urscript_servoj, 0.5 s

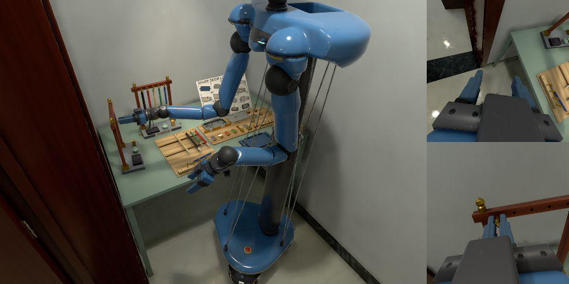R joints 9 9 86 69 -18 -68, 711 -250 1124, 99 13 -2, 13 -99 0, 11. L joints 16 -21 135 24 -79 -24, 421 222 1063, 62 -23 -75, -23 -97 11, 62. Torso joints 822. Base. Camera 490 962 1851, -17 -77 -61, -97 23 -1
servoj([0.1550, 0.1614, 1.5072, 1.2032, -0.3091, -1.1904]) # right
rq_move(224) # right
servoj([0.2799, -0.3669, 2.3585, 0.4144, -1.3866, -0.4165]) # left
rq_move(88) # left
set_torso([0.822])
set_base([0.000, 0.000, 0.0000])

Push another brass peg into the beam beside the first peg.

servoj([0.1556, 0.1571, 1.5124, 1.2026, -0.3100, -1.1897]) # right
rq_move(156) # right
rq_move(89) # left
set_base([0.000, 0.000, -0.0001])
